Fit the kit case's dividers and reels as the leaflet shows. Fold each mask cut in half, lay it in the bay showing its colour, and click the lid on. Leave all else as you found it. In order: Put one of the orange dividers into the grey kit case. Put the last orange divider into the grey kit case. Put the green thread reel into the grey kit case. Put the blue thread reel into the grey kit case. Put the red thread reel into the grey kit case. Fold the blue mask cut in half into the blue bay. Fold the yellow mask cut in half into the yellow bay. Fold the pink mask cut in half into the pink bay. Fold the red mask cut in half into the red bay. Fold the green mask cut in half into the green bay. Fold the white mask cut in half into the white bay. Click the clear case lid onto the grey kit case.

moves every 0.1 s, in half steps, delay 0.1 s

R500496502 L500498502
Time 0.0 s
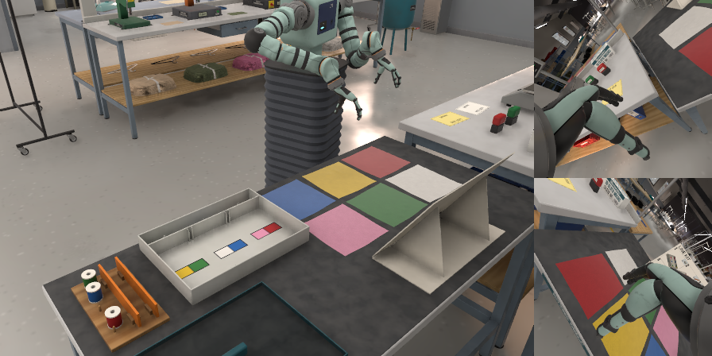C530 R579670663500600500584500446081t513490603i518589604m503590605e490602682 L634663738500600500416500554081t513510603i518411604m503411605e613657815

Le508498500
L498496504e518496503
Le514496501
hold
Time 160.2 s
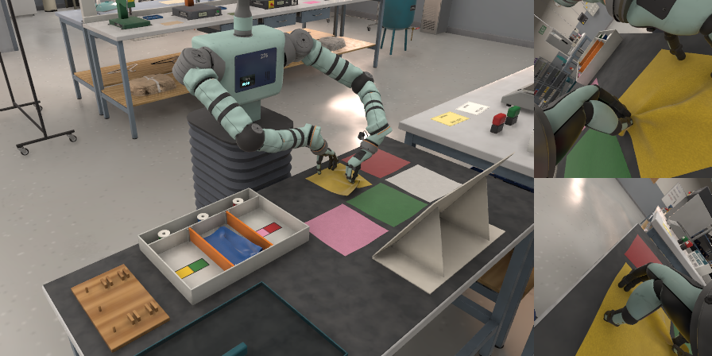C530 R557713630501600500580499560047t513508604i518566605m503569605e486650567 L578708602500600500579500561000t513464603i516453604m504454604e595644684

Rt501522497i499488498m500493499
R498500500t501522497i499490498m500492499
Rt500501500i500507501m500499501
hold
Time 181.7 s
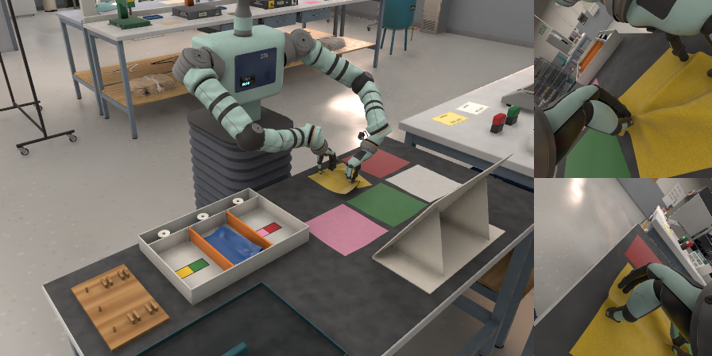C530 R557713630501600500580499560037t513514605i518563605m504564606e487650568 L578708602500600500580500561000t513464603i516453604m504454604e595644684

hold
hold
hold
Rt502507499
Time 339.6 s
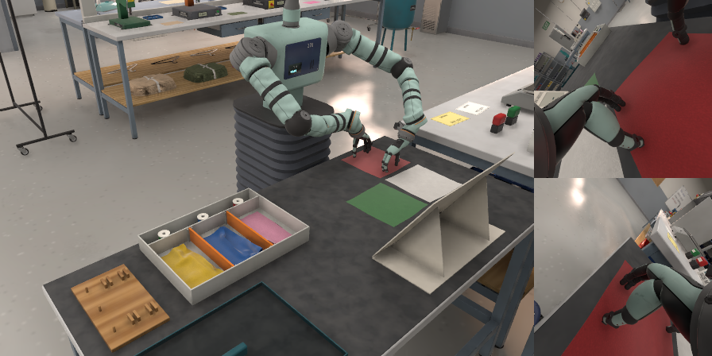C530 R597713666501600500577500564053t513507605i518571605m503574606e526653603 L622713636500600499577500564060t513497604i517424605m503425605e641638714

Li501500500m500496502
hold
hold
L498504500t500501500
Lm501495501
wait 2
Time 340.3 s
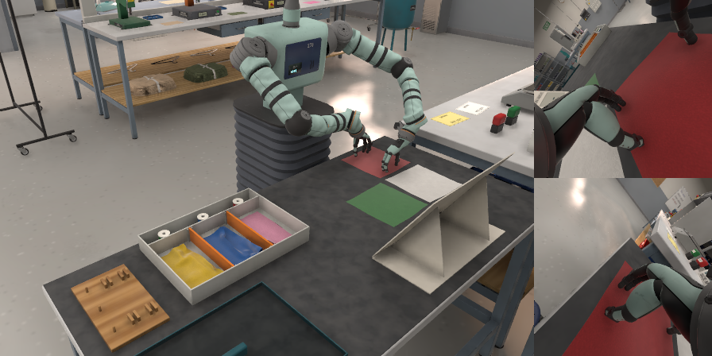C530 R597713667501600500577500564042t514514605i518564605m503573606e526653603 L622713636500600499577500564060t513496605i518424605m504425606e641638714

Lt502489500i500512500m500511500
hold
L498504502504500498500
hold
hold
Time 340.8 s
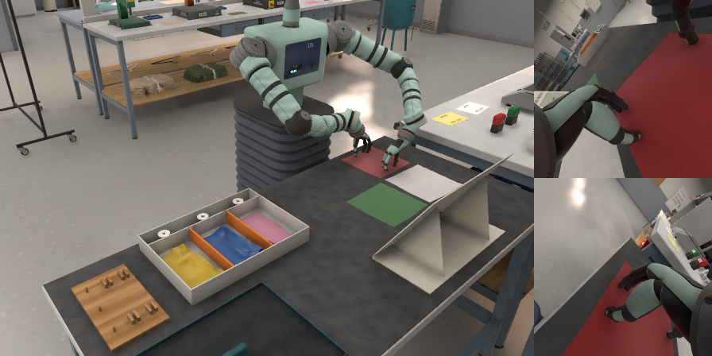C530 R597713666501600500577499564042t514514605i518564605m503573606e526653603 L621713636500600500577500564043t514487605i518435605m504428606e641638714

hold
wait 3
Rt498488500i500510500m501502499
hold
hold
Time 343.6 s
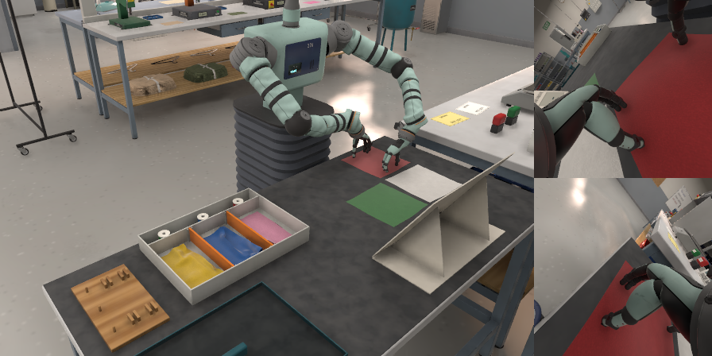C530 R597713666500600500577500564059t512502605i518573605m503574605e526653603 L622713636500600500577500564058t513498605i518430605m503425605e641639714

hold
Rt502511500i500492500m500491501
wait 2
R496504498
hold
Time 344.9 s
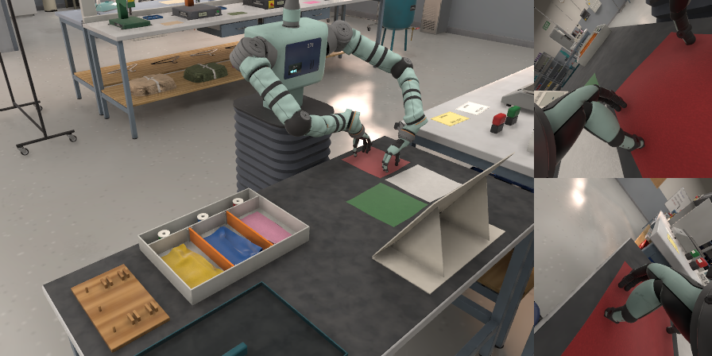C530 R597713667501600500577499564043t514512604i518566605m503570606e526653603 L622713636500600500577500564058t513498604i518429605m503425605e641639714

hold
hold
hold
Rt500504500i500495500m500492499
hold
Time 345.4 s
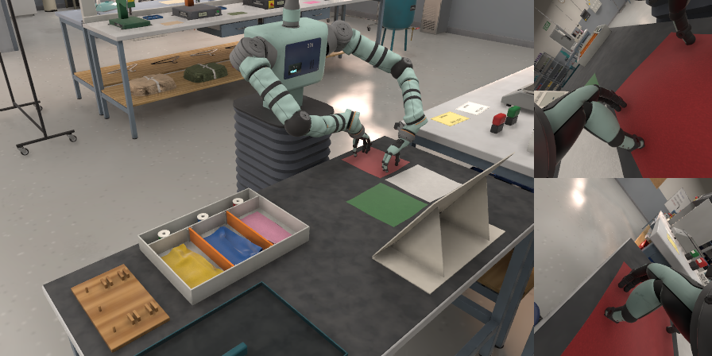C530 R597713666501600501577499564042t514513604i518566605m503569606e526653603 L622713636500600500577500564059t512498604i518428605m503426605e641639714

hold
hold
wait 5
Lt501491500i500507500m500509500
hold
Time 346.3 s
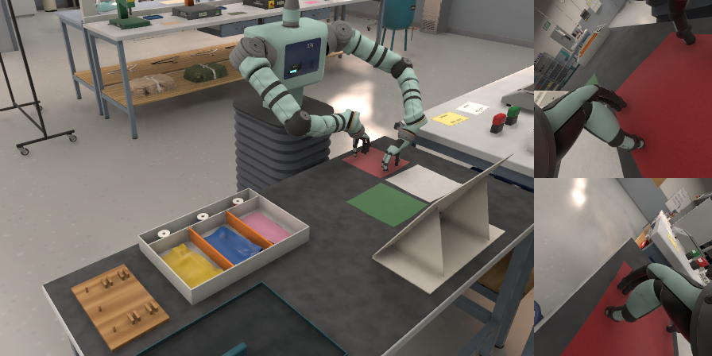C530 R597713666501600500577499564034t514514604i518561605m503561605e526653603 L622713636500600500577500564059t512498604i518428605m503426605e641639714

hold
hold
hold
hold
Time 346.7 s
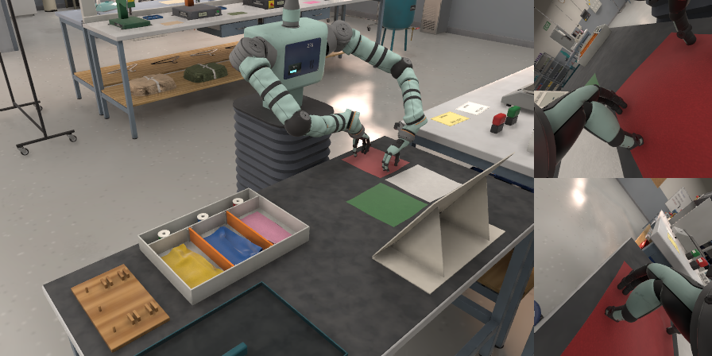C530 R597713666501600500577499564034t514514604i518561605m503561605e526653603 L622713636500600499577501564050t513494604i518430606m503433605e641639714

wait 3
Lt502487500i500512500m500508500
hold
Lt502488500
hold
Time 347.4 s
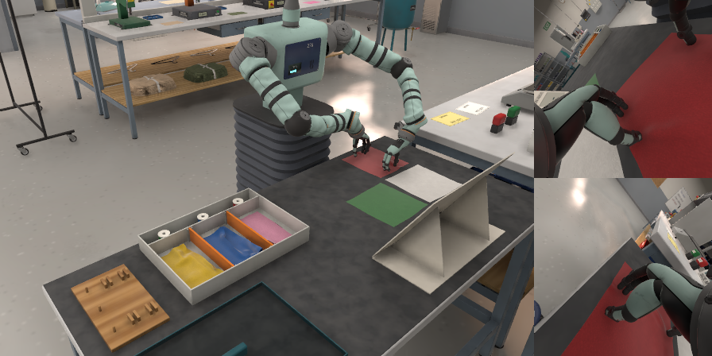C530 R597713666501600500577499564034t514514604i518561605m503561605e526653603 L622713636500600499577501564038t514488605i518434606m503440605e641639714

hold
hold
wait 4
R500504500500500500500
hold
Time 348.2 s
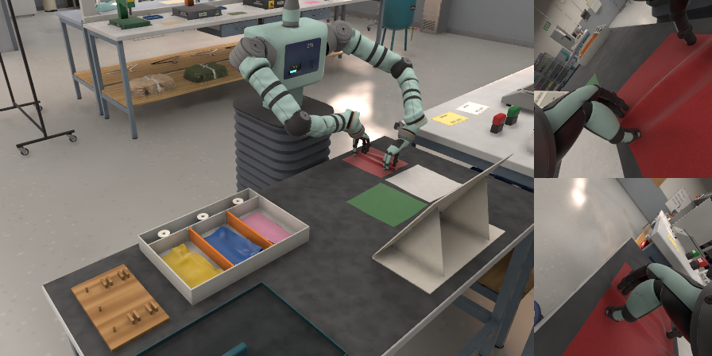C530 R597713666501600500577499564034t514514604i518561605m503561605e526653603 L622713636500600499577501564035t514486605i518436606m504442605e641639714

hold
hold
Rt501506500i500494500m500495500
Rt501512500
hold
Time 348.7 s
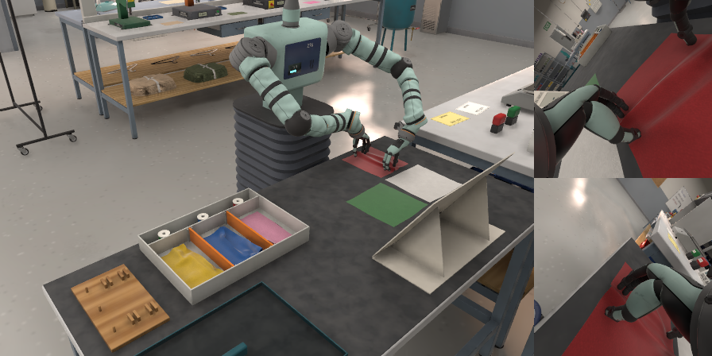C530 R597713666501600500577500564033t515514605i518561606m503559605e526653603 L622713636500600499577501564034t514486605i518436606m504442605e641639714

hold
hold
hold
hold
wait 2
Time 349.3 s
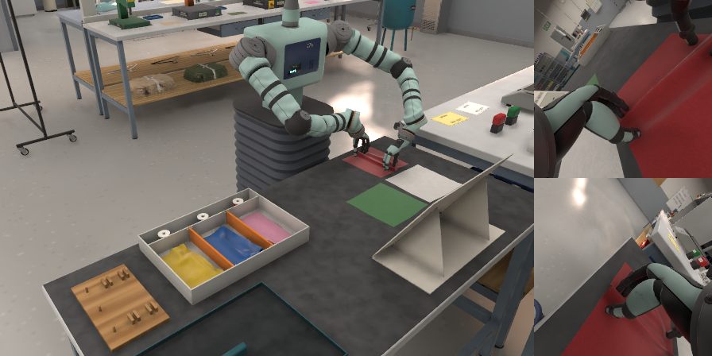C530 R597713666500600500577500564026t515517606i518556605m503556605e527653603 L621713636500600499577501564033t514485605i518437606m504442605e641639714

Lt501488500i500510499m500508500
Li500509500
Li500509500
L498506502i499507499m500503500
hold
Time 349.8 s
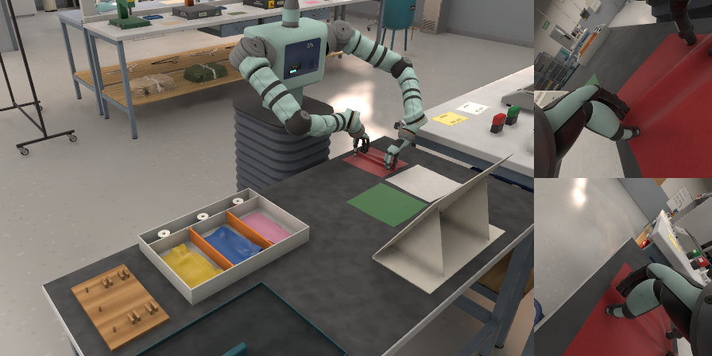C530 R597713666500600499577500564026t515517606i518555605m503556605e527653603 L622713636500600500577500564022t514482606i518445606m504449605e641638714

hold
hold
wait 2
R500504500500502500500
R500504500500502502500 L496504500500500500500
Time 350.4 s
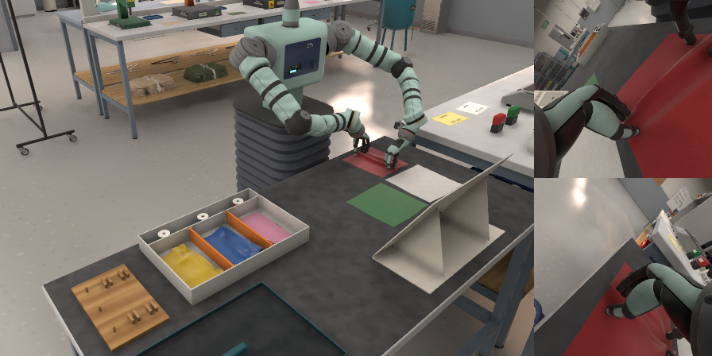C530 R597713666500600499577500564026t515517606i518555605m503556605e527653603 L622713636501600500577499564019t514481606i517450605m504450605e641638714

R500504502500500500500
hold
hold
R500502502498500502500 L496504500502500498500
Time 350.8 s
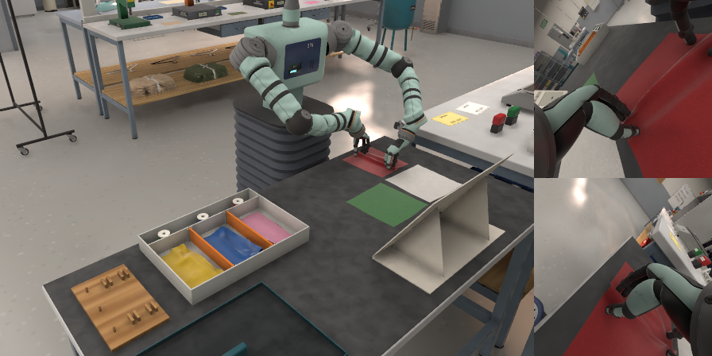C530 R597713666499600499577502564026t515517606i518555605m503556605e527652603 L622713636501600501577499564019t514481606i517450605m504450605e642638714

R500502502496500506500 L496502500504500496500
hold
R496500500498500500500
R496500498
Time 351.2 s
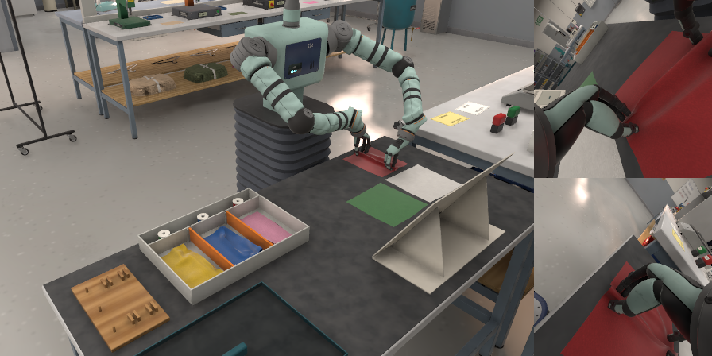C530 R597713666496600497577505564017t516525605i518554605m503555605e529651604 L622713636503600502577496563015t515477605i517450605m504450605e642637713

hold
hold
Rt500506500i500493500m500492500
hold
Rt500505500
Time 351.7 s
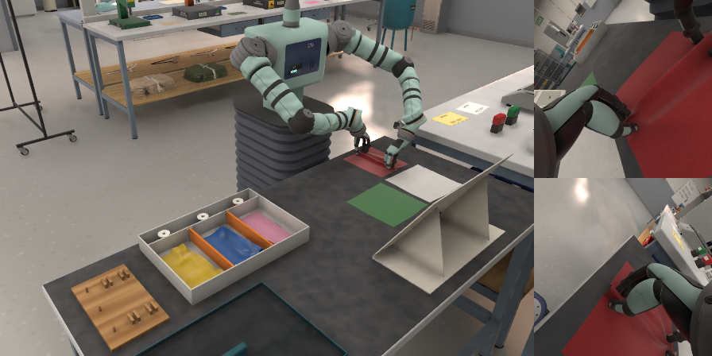C530 R597713666496600497577505564015t516527605i518554605m503555605e529652604 L622713636503600502577496564014t515476605i517450605m504450605e642637713

Rm500497500
hold
R496502498
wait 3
Lt501493499i500502500m500502500
hold
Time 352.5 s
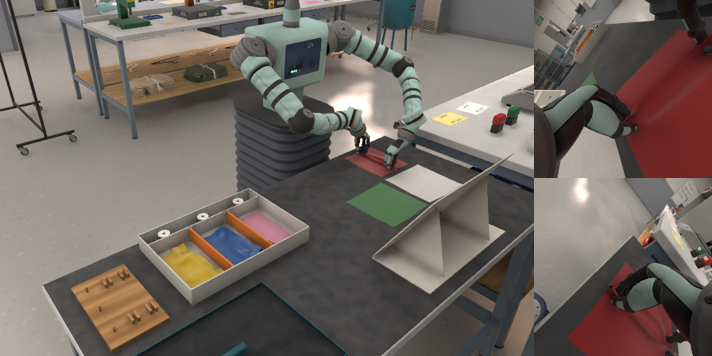C530 R597713666497600497577505564006t516531605i518551606m503548605e529652604 L622713636503600502577496564014t515476605i517450605m504450605e642637713

hold
hold
hold
hold
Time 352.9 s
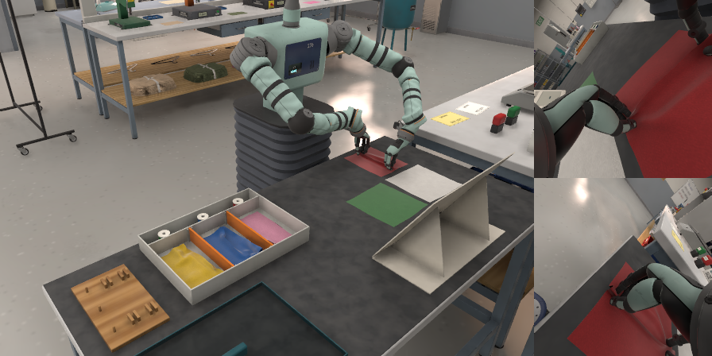C530 R597713666497600497577505564006t516531605i518551606m503548605e529652604 L622713636503600502577496564006t516470604i517452605m504452605e642637713

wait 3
Rt497505500i500499500m500495500 Lt497496500i500503500m500504500
hold
Rt498505500m500495500 Lt497496500i500504500m500505500
Rt499506500m500495500 Lt499495500i500505500m500505500
Rt500507499m500494499 L500502502t499495500m500505500
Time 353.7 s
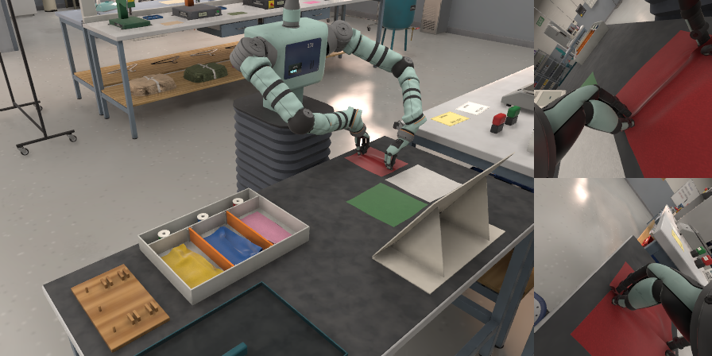C530 R597713666497600497577505564001t513534605i518551606m503544606e529652604 L621713636503600502577497564000t513467605i517453605m503455605e642637713

Rt500506499i500497499m500497499 Lt499494499i500506499m500506499
Rt501513496i500490498m501494498 Lt500492498m500503499
Rt502520493i499486496m501492496 Lt501484495i499510497m501506497
Rt502525490i499484494m501490495 Lt502477491i499514494m501508496
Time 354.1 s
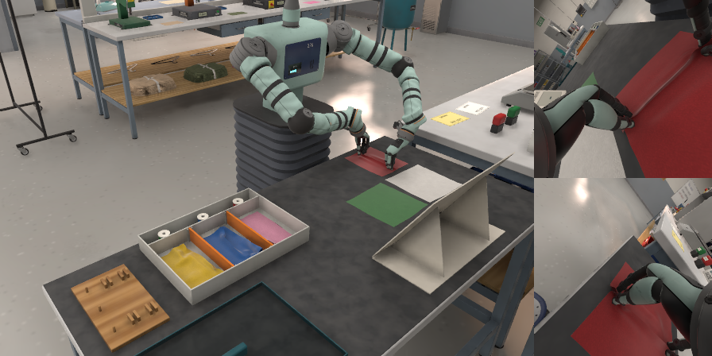C530 R597713666497600497577505564000t513535606i518550606m503544606e529651604 L621713636503600502577497564000t513467606i518455606m503457606e642637713

Ri499485494 Lt502476490i499516493m501508496
Ri499485494 Lt502475490
hold
Rm503490495
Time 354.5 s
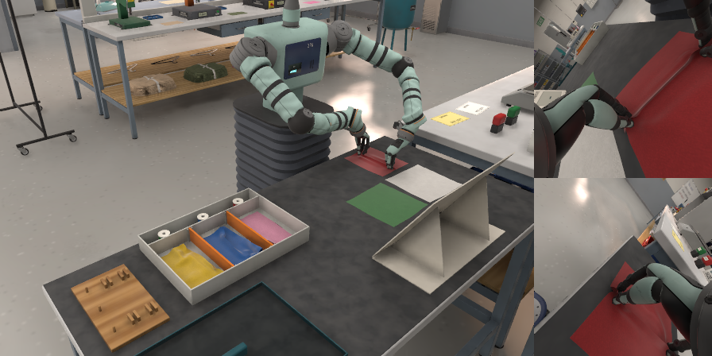C530 R597713666497600496577505564000t513535606i518548606m501544606e529652604 L621713636503600502577497564000t512466606i515455606m504459605e642637713

Rt503525490
hold
hold
hold
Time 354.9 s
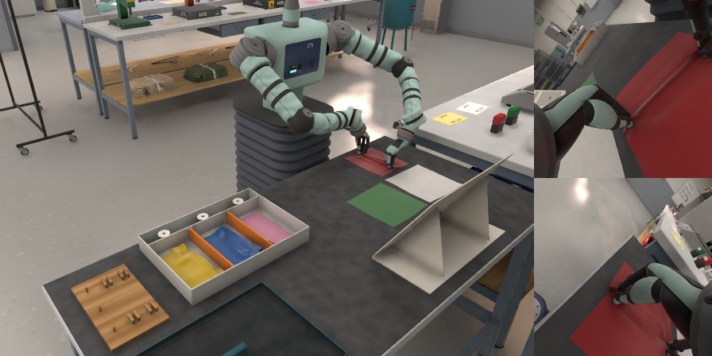C530 R597713666497600496577505564000t513535606i518547606m502544606e529651604 L621713636503600502577497563000t511466606i515455606m504459605e642637713

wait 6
R496496500 L502496502
R496490500502500500500 L502490502
R498484500 L500486500500498500500
R498480500502500498500 L496482500
R496480500502500498500 L496480500498500502500
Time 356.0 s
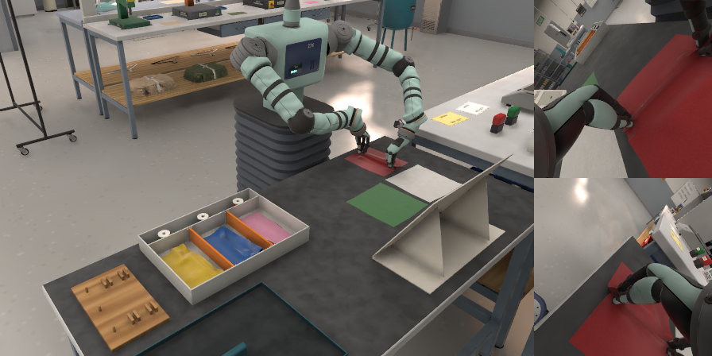C530 R597711666497600497577504564000t513535606i518547606m503544607e529651603 L622712636503600502577497564000t512466606i514455606m504459605e642636714

R496482500502500498500 L496480500
R496482500502500498500 L498482502
R496482500502500498500 L498482502
R498482500502500498500 L498482500498500502500
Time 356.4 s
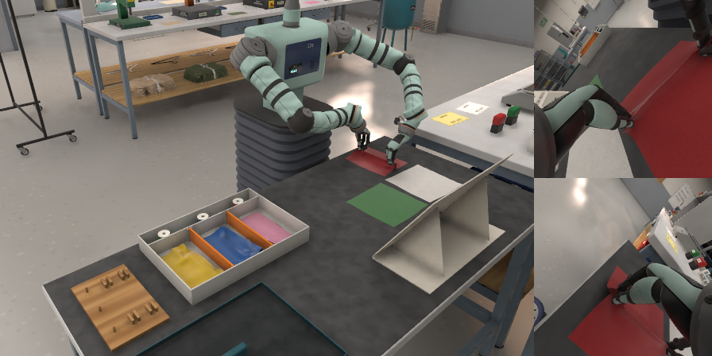C530 R597708666498600499577502564000t513535606i518547606m503544607e528650601 L622708636502600501577498564000t512466606i514455606m504459605e643634715

R498482500502500498500 L498482500
L498488500
hold
hold
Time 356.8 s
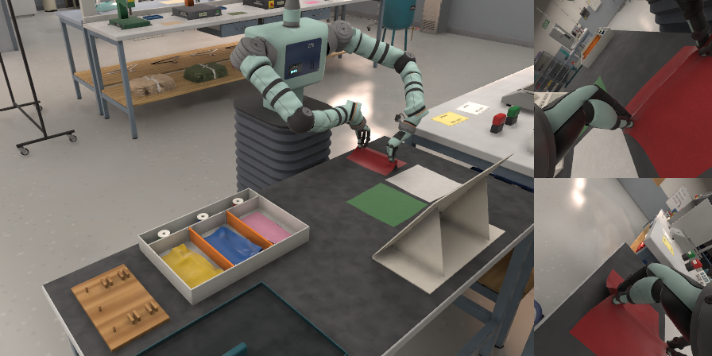C530 R597705666499600500577501564000t513535606i518547606m503544607e528649600 L622705636501600500577499564000t512466606i514455606m504459605e644633716

R496478498 L494478498
R494458496 L492458494
R492454494502500500500 L492452494
R490454495 L492454494
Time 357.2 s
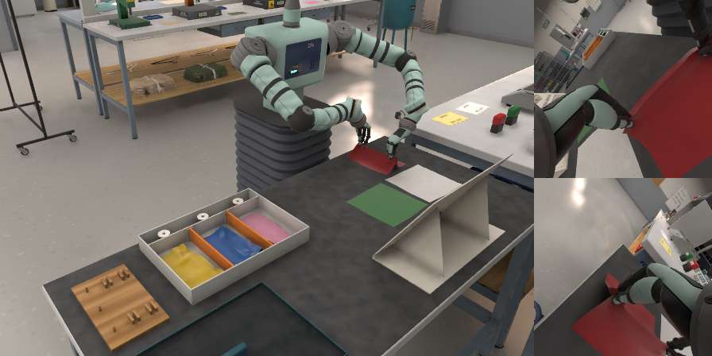C530 R597701666500600500577501564000t513535606i518547606m503544607e528647599 L621701636501600500577499564000t512466606i514455606m504459605e645631716

R492454494 L492454494
R492454494 L492454494
R489456491500498500500 L491456491500500502500
R487460485 L487458483
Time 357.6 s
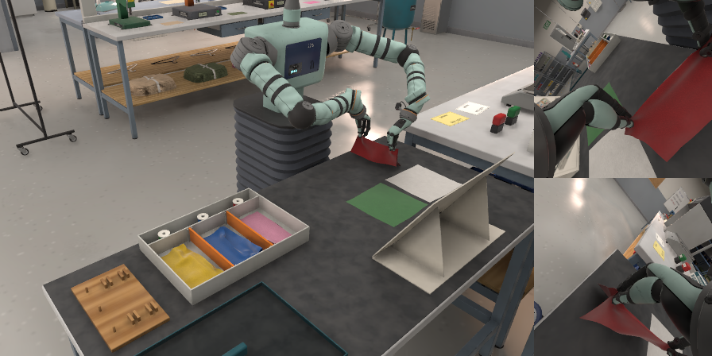C530 R595691664500600501577500564000t513535606i518547606m503544607e528642595 L620691634501600500577499564000t512466606i514455606m504459605e646625716

R482464473500500500500 L480464473
R478468463 L478468463e498486462
R473472456 L473472456e495488454
R471476452 L471474450e493494450
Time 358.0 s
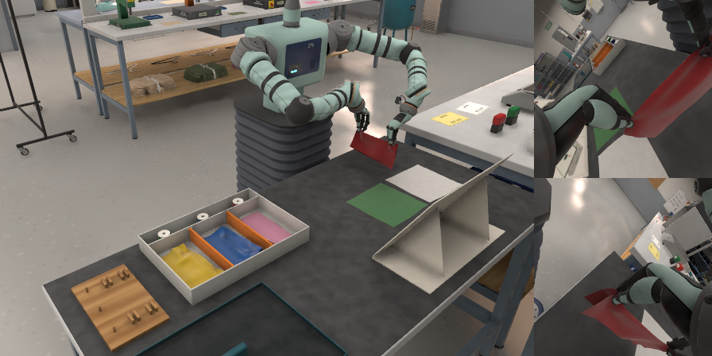C530 R592683658500600500577500564000t513535606i518547606m503544607e525636588 L617683628500600500577500564000t512466606i514455606m504459605e646622711

R471478450 L471474450e491494450
R471476450 L471474450
R471476450 L469476450498500500500
R469480450 L467480452
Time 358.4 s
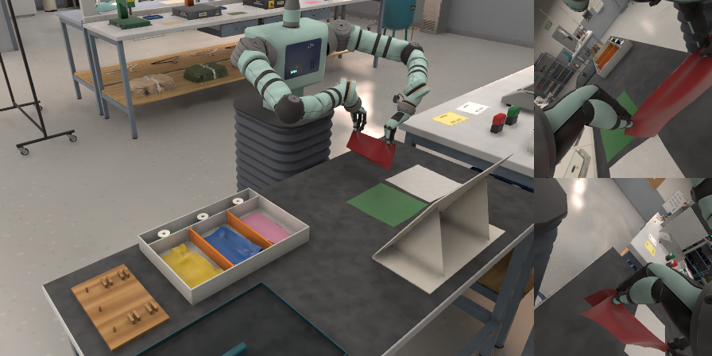C530 R586678647500600501577499564000t513535606i518547606m503544607e516631580 L611678617500600501577500564000t512466606i514455606m504459605e645620699

R465486452 L467484452
R463490452 L465488450
R463494450 L463492450
R463496450 L461494452
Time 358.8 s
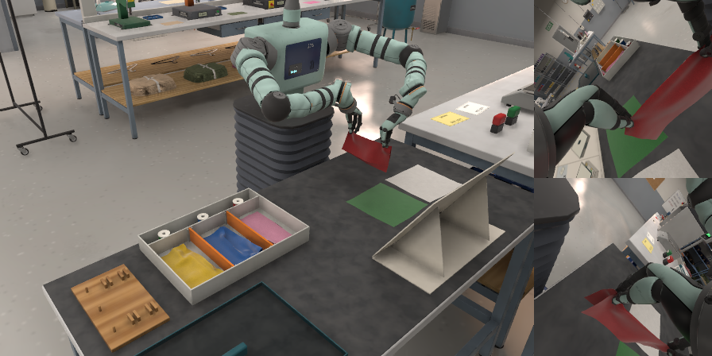C530 R579675635500600501577499564000t513535606i518547606m503544607e505627574 L604675605500600500577500564000t512466606i514455606m504459605e640620688

R463496452 L461494452
R461496452 L463496452
R463496452 L463496452
R463496452 L461494452
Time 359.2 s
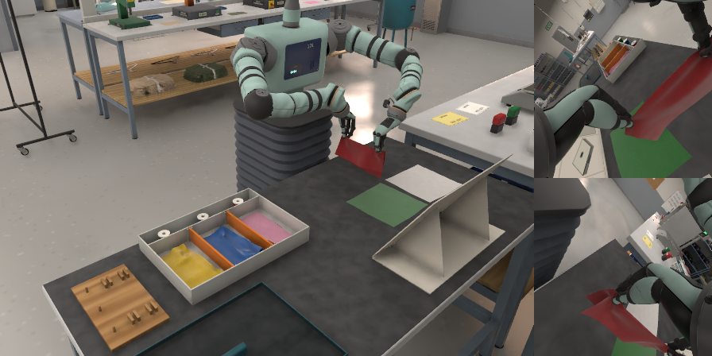C530 R571675624500600501577499564000t513535606i518547606m503544607e492624570 L596675594500600501577500564000t512466606i514455606m504459605e633620677

R461496452 L461494452
R465496456 L465494458
R480496475 L478494475
R494496494 L494496494
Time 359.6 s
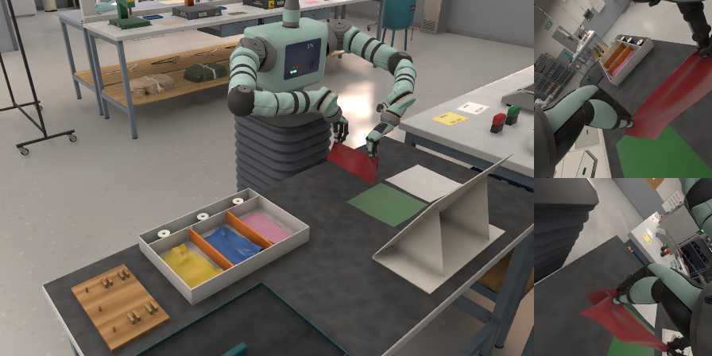C530 R563674613500600501577499564000t513535606i518547606m503544607e480620569 L588674583500600501577500564000t512466606i514455606m504459605e624621666

hold
hold
R500498504
hold
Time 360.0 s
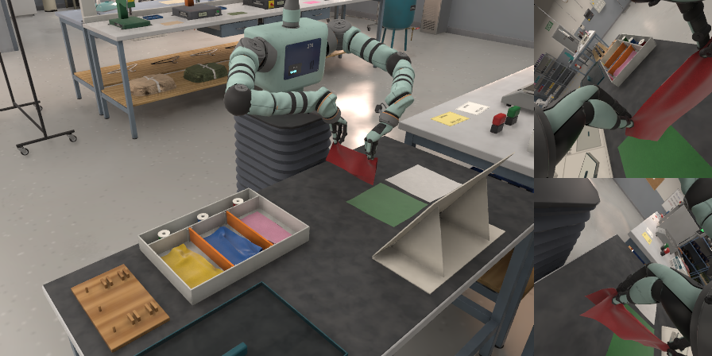C530 R562674612500600501577500564000t513535606i518547606m503544607e479619569 L587674582500600500577500564000t512466606i514455606m504459605e623621665

R498498504
R500498504 L500498504e500494498
hold
R502498504 L502496504
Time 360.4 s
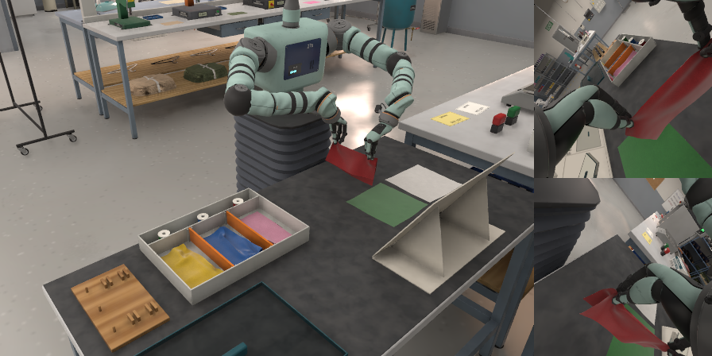C530 R562674612500600501577500564000t513535606i518547606m503544607e479620569 L587674582500600500577500564000t512466606i514455606m504459605e623620665

hold
hold
hold
hold
hold
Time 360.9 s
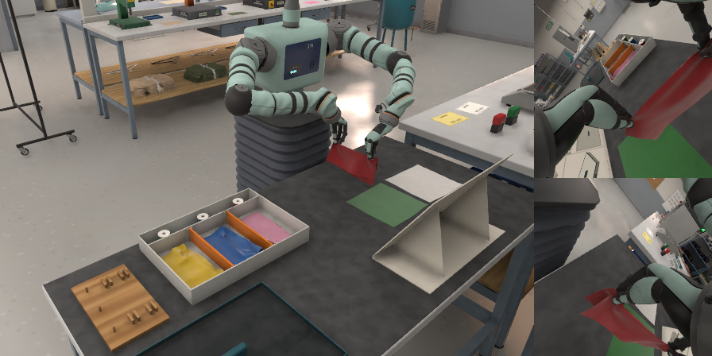C530 R563674612500600501577500564000t513535606i518547606m503544607e479620569 L587674582500600500577500564000t512466606i514455606m504459605e623620665

B500499500
B500494500
B500486500
B499477500
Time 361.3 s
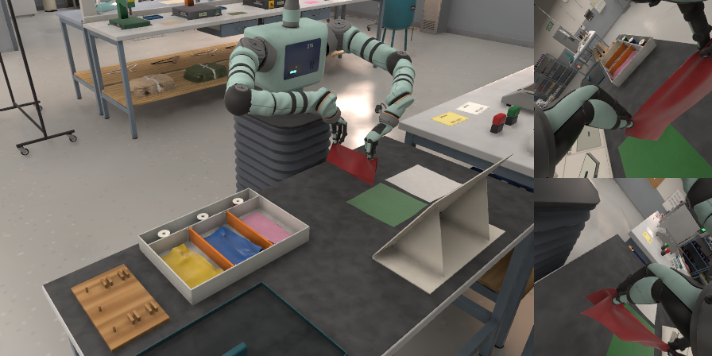C530 R562674611500600500577500564000t513535606i518547606m503544607e478620568 L587674581500600500577501564000t512466606i514455606m504459605e622620664

B499469500
B499462500
B499456500
B499449500
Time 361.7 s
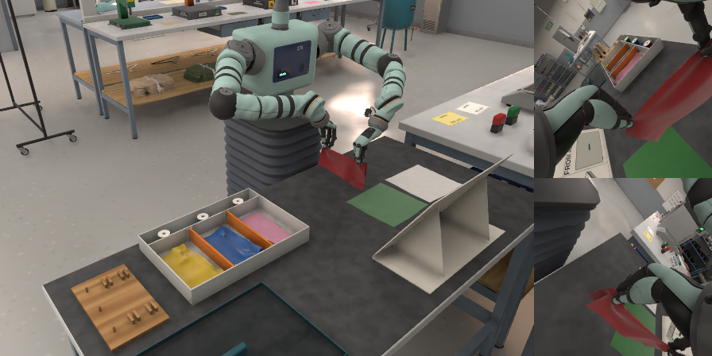C530 R550674602500600501577500564000t513535606i518547606m503544607e468620560 L574674572500600500577500564000t512466606i514455606m504459605e612620656

R498498502 B499444500
B499440500
B499436500
B498433500
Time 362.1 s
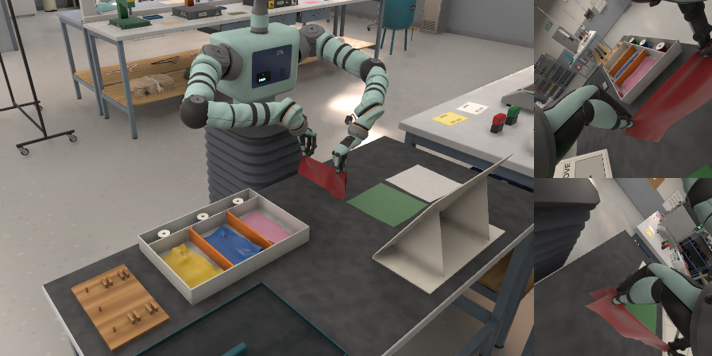C530 R530674585500600500577500564000t513535606i518547606m503544607e449620545 L555674555500600500577500564000t512466606i514455606m504459605e593620641

B498431500
B499431500
B499432500
B498433500
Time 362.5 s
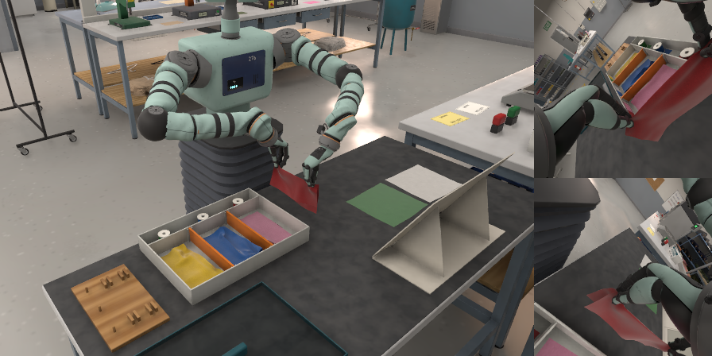C530 R506674566500600501577500564000t513535606i518547606m503544607e426620525 L531674536500600500577500564000t512466606i514455606m504459605e570620621

B498436500
L500496506 B499440499
B499445499
B499450500
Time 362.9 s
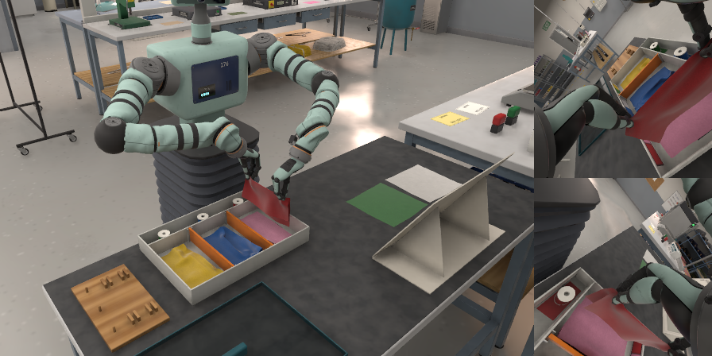C530 R484674548500600501577499564000t513535606i518547606m503544607e403620507 L509674518500600500577500564000t512466606i514455606m504459605e548620603

B499456500
B499463500
B499470500
B499478500
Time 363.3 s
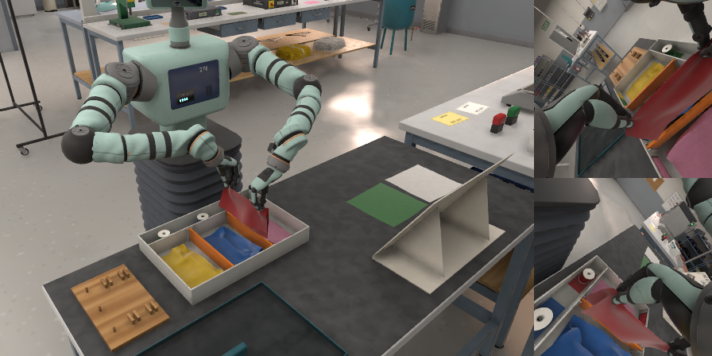C530 R470675536500600501577499564000t513535606i518547606m503544607e388620495 L494674506500600500577500564000t512466606i514455606m504459605e533620591

B500487500
hold
hold
hold
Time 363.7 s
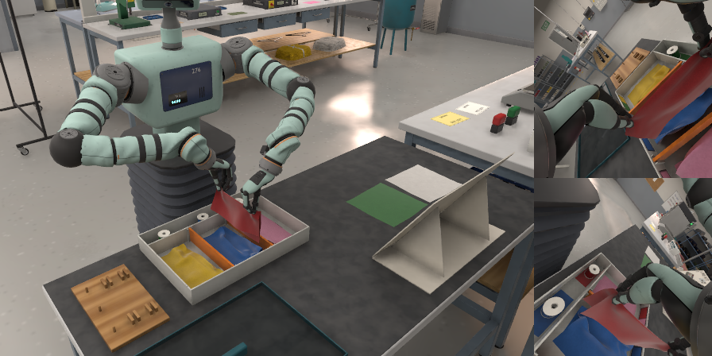C530 R466674533500600501577500564000t513535606i518547606m503544607e383620491 L491674503500600500577500564000t512466606i514455606m504459605e528620587

hold
hold
hold
hold
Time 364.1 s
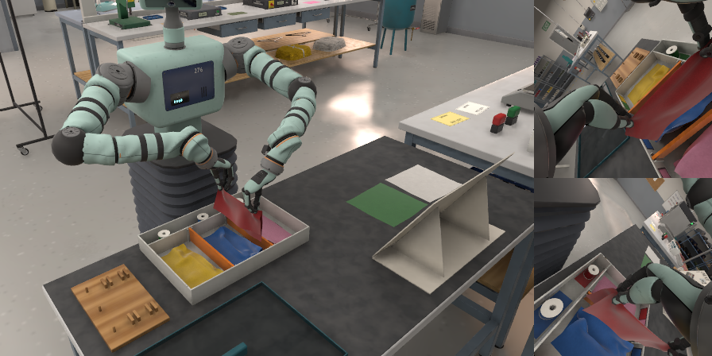C530 R466674534500600501577500564000t513535606i518547606m503544607e383620491 L491674504500600500577500564000t512466606i514455606m504459605e527620587

hold
hold
hold
hold
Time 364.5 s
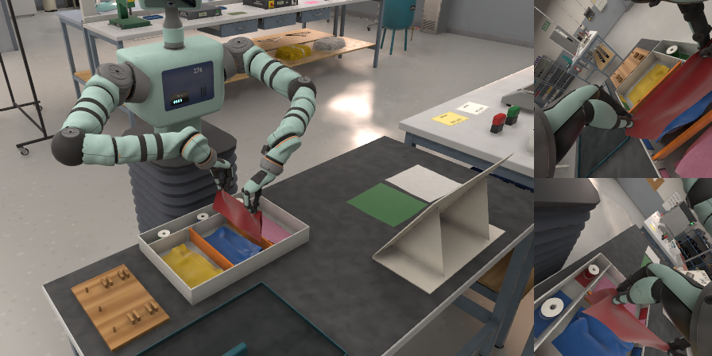C530 R466674533500600501577500564000t513535606i518547606m503544607e383620491 L491674503500600500577500564000t512466606i514455606m504459605e527620587

hold
hold
hold
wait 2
R502506502 L502506504
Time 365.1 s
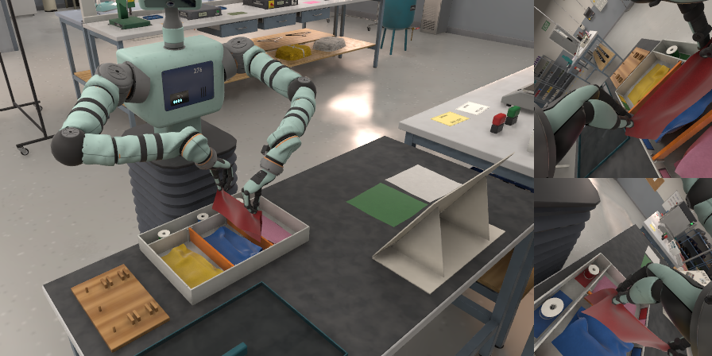C530 R466674533500600501577500564000t513535606i518547606m503544607e383620491 L491674503500600500577500564000t512466606i514455606m504459605e527620587

R504516502 L504518502
R506520504 L506522502
R508520504498502500500 L506520504
R508518504 L508518506
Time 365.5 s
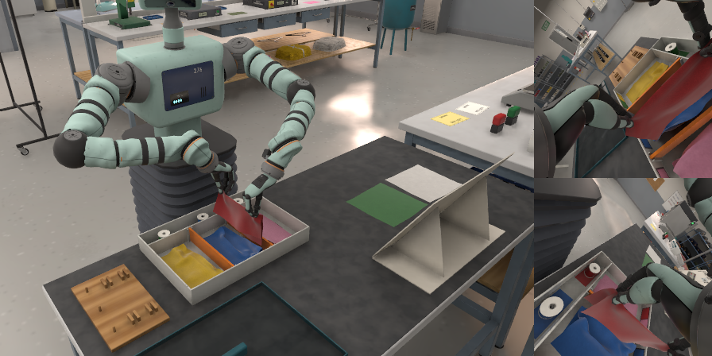C530 R467678533500600501577500564000t513535606i518547606m503544607e384622491 L492678503500600500577500564000t512466606i514455606m504459605e527622587

R510518507 L510518507
R515516511 L515516511498502500500
R517514517498500502500 L519516515
R521514521 L521514519498500502500
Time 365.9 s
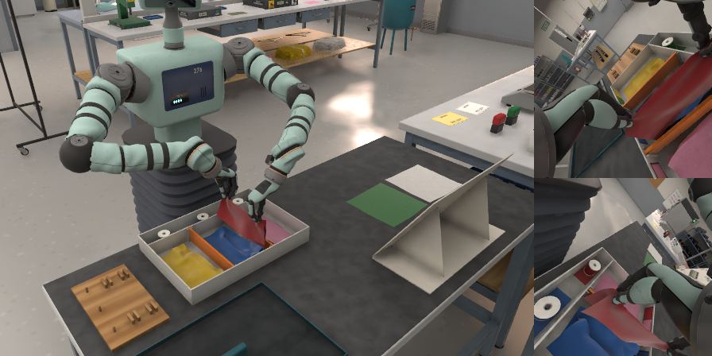C530 R470683534500600500577500564000t513535606i518547606m503544607e387626492 L494682504500600499577501563000t512466606i514455606m504459605e527625588

R523514521498500502500 L523512523
R523514521 L523514523498500502500
R521514521496500500500 L523514521498500502500
R519514521496500502500 L521514519
